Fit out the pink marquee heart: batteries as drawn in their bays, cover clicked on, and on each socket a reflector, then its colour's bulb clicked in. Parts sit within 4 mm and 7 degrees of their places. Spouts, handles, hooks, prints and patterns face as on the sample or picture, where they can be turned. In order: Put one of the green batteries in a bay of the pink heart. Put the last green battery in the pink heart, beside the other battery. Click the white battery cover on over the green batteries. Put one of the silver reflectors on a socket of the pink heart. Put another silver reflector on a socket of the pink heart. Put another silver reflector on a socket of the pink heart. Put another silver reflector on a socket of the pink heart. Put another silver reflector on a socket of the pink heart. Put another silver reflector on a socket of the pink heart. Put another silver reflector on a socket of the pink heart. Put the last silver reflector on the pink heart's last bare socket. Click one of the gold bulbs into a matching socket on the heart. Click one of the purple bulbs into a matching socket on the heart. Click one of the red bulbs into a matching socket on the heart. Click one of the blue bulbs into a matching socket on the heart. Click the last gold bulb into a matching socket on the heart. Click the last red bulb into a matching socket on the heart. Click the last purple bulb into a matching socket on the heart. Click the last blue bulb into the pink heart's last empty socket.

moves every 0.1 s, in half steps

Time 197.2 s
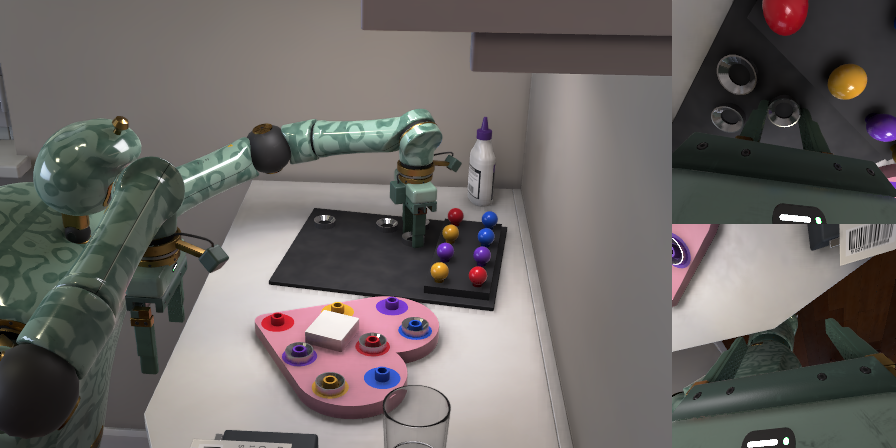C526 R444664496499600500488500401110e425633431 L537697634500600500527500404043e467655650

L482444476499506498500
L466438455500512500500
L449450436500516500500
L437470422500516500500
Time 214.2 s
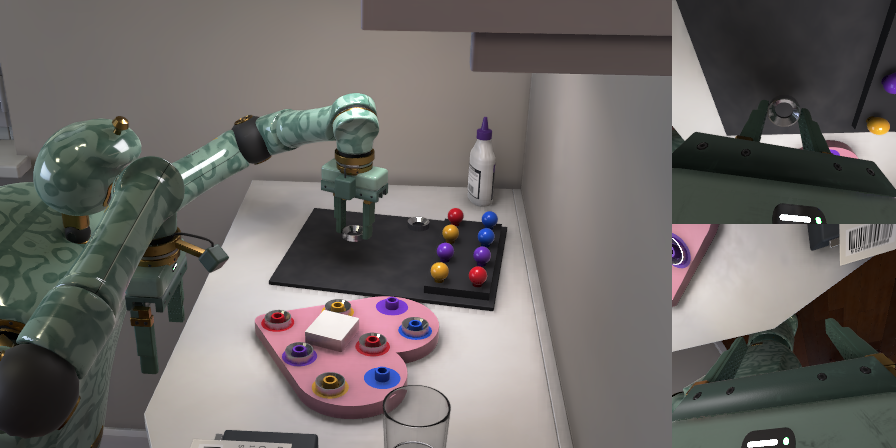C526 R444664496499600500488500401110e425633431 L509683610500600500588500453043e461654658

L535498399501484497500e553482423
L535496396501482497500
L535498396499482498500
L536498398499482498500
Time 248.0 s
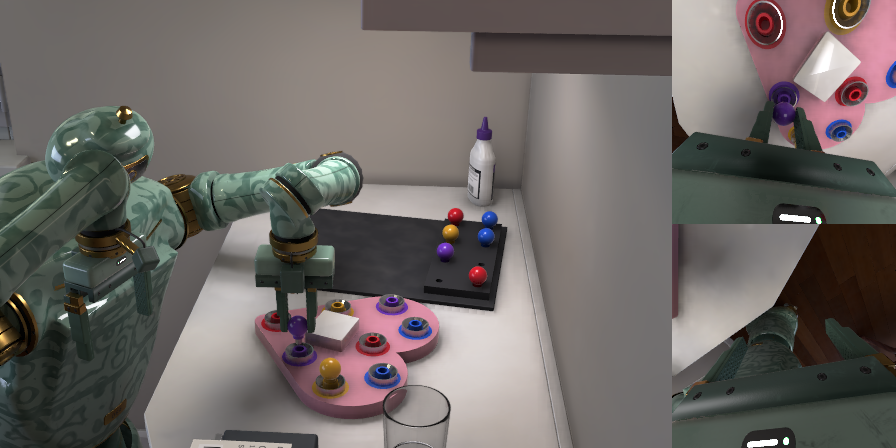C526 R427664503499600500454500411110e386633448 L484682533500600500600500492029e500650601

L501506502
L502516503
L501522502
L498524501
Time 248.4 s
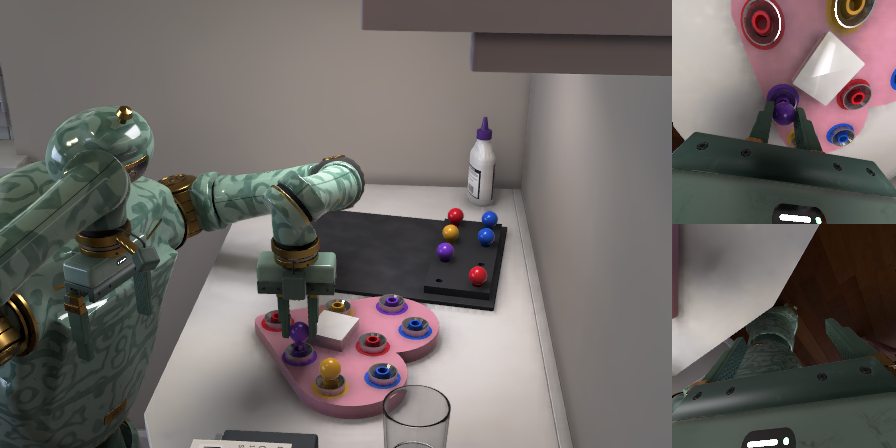C526 R427664503499600500454500411110e386633448 L485686534500600500600500492029e501652602

L497528502
L498528504
L498530504
L496538505
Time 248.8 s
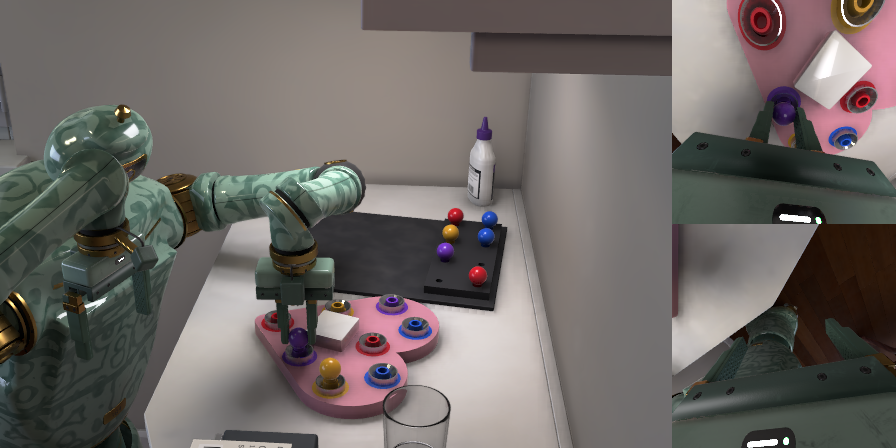C526 R426664503500600500454500411110e386632448 L484688534501600498600499493029e501655602

L497540507
L496536505
L498524504
L498512501
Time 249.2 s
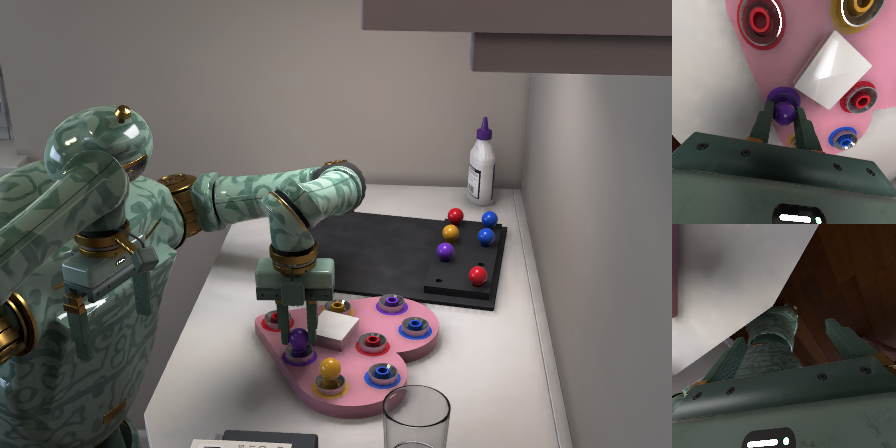C526 R426664503499600500454500411110e386633448 L485688534501600498600499493029e502655603

L500504500
L500498500
L500496500
hold
hold
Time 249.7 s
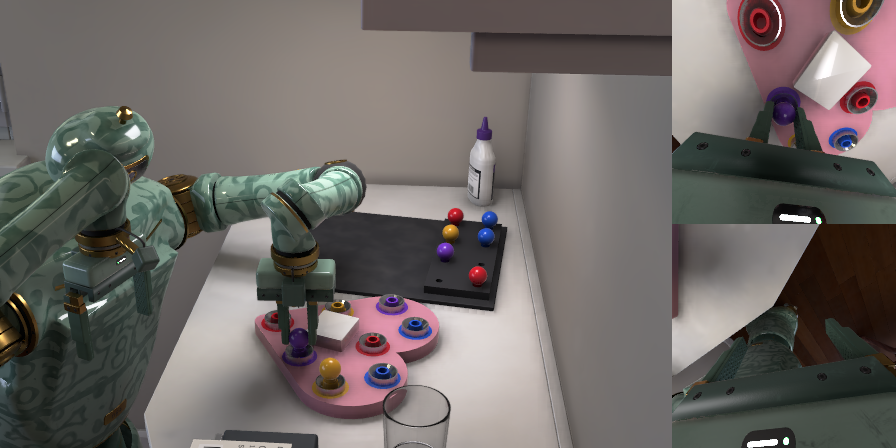C526 R427664503499600500454500411110e386633448 L485688534500600500600500493029e501654602

L500496500501500502512
hold
hold
hold
L498490501
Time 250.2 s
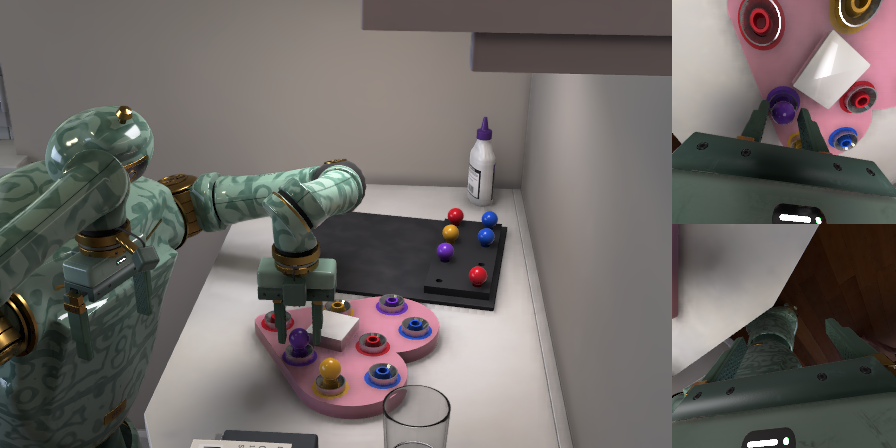C526 R427664503499600500454500411110e386632448 L485688534499600500600501492041e501654602

L498472501
L503448505
L515426512
L536432527
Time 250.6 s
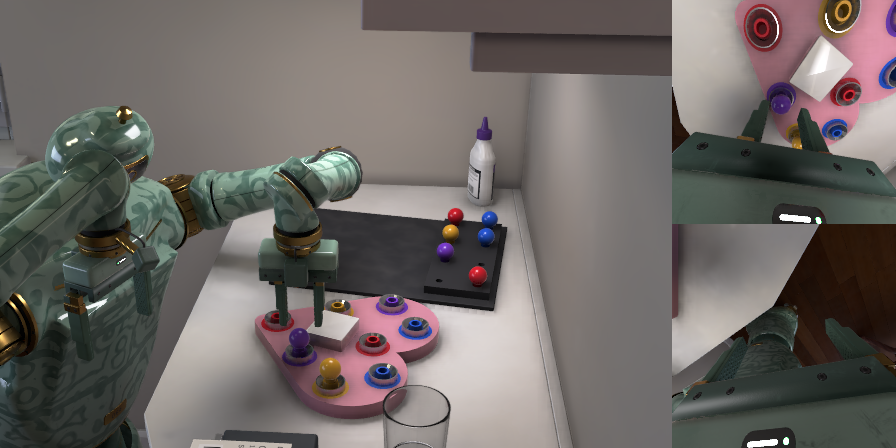C526 R427664503499600500454500411110e386632448 L486678535499600500600501492041e499646603

L564462547
L582490561
L588500567
L587498565
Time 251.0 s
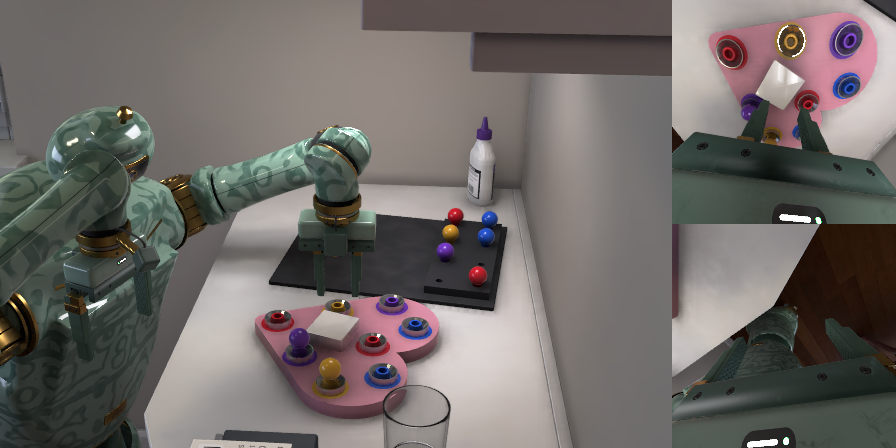C526 R427664503499600500454500411110e386633448 L502674546499600500600501492041e500643615

L586498563
L586500563500500500503
L586500563
L589498564
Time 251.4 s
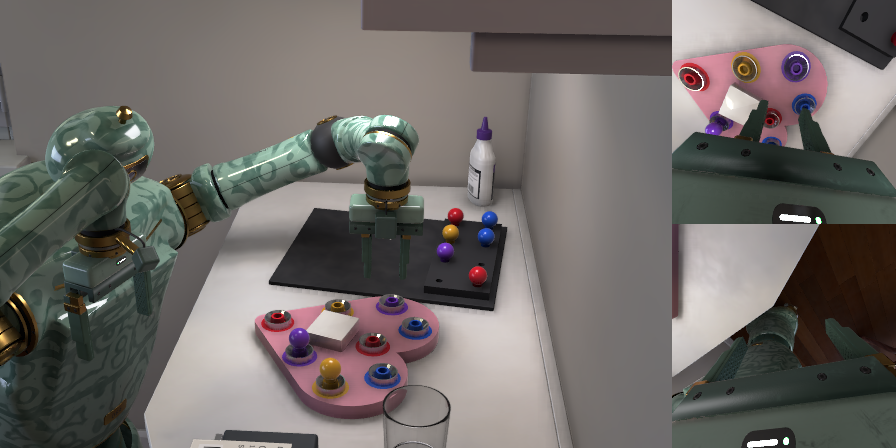C526 R427664503500600500454500411110e386633448 L521674559499600500600501492044e500642625

L589498564
L586498563
L586498563
L588498562
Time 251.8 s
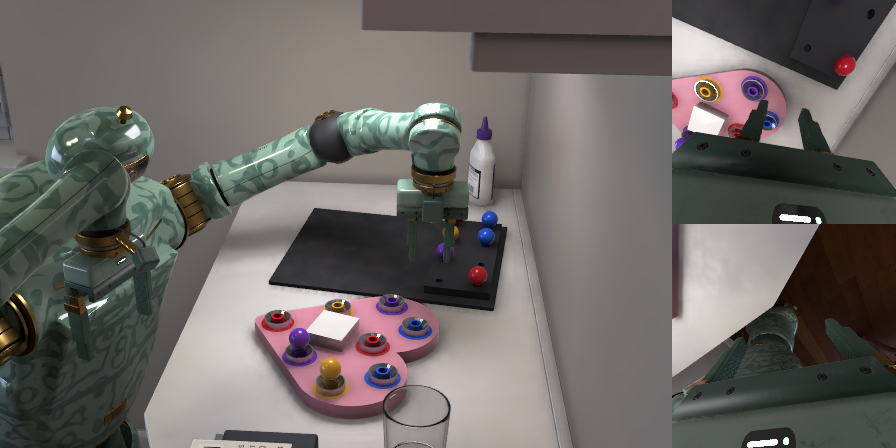C526 R427664503500600500454500411110e386633448 L540673572499600500600501492044e499641628

L588498562
L583508558
L574524552
L553538537
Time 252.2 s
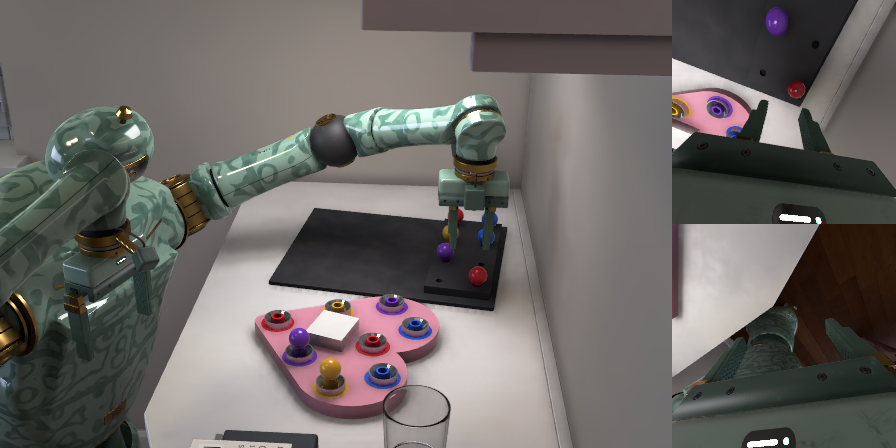C526 R427664503500600500454500411110e386632448 L557676584499600500600501492044e500642623

L525544517
L507536503
L499518498
hold
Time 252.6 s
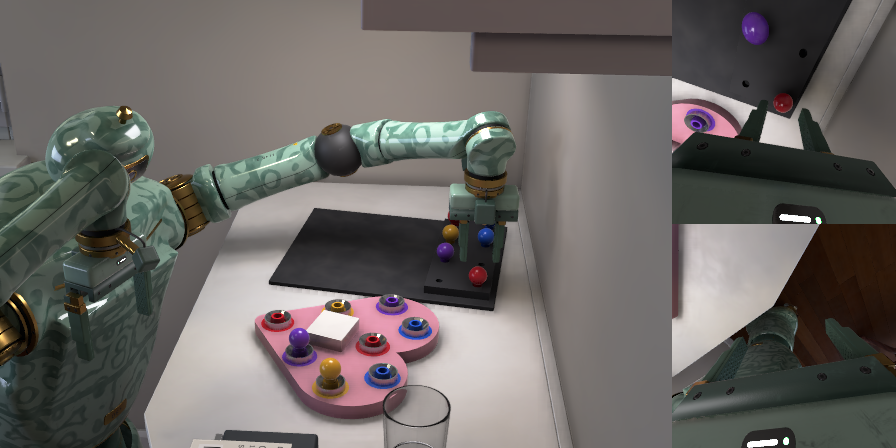C526 R427664503499600500454500411110e386633448 L561683586500600500600500492044e501646625

hold
hold
L498524501
L497546499
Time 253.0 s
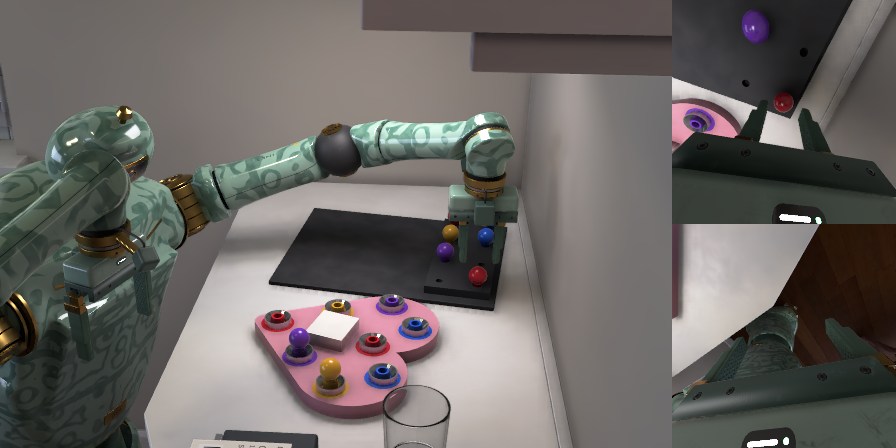C526 R427664503500600500454500411110e386632448 L561685586500600500600500492044e502647626

L498546501
L500530500
L498514501
hold
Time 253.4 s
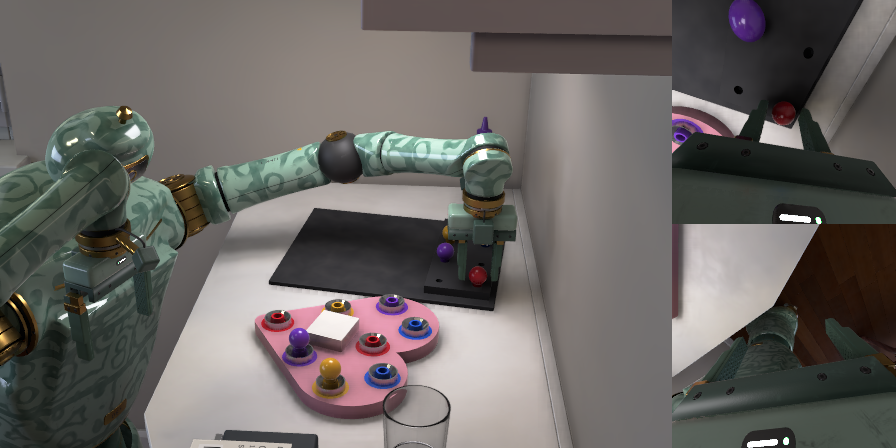C526 R427664503499600500454500411110e386633448 L561692586500600500600500492044e503651629

hold
L497498499500500500473
hold
hold
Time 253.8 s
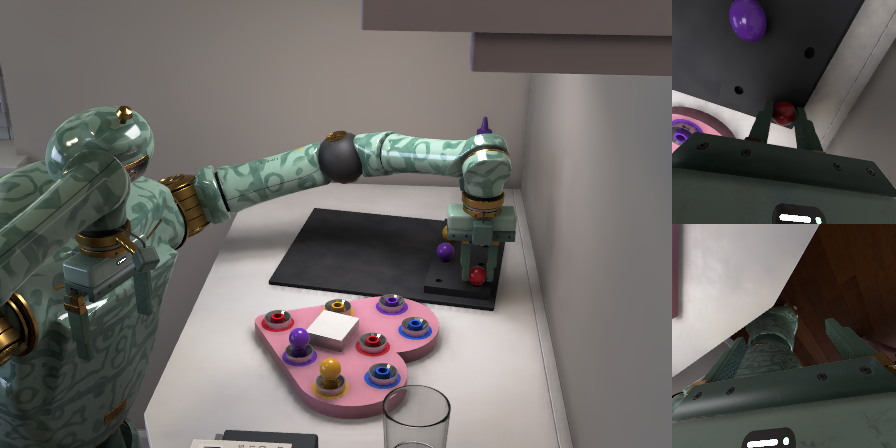C526 R427664503499600500454500411110e386633448 L560692586500600500600500492030e503651629

hold
hold
L500498500
hold
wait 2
